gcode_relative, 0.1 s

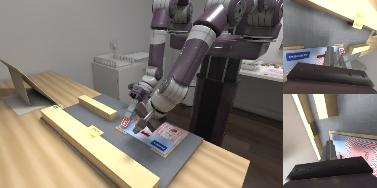R 530 -101 67, 74 4 -67, -67 -4 -74, 0. L 572 -8 71, 8 -54 -84, 4 -84 54, 0. Base. Camera 923 337 438, -66 -62 -42, -69 72 2

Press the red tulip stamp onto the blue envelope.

T1 G91 G1 X0.5 Y1.5 Z-5.4
T2 G91 G1 X0.3 Y-6.3 Z-0.5
